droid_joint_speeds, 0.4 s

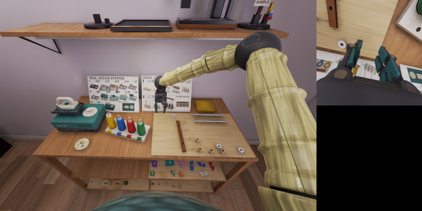R joints 113 9 43 86 -57 -53 56, 807 32 114, 0 0 -100, 0 100 0, 46. Torso joints 706. Base. Camera 134 5 742, 75 5 -66, 6 -100 0

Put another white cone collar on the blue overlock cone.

[-0.11, 0.22, -0.10, -0.08, -0.08, 0.05, -0.25, 0.59, 0.000, 0.000, 0.000, 0.000]
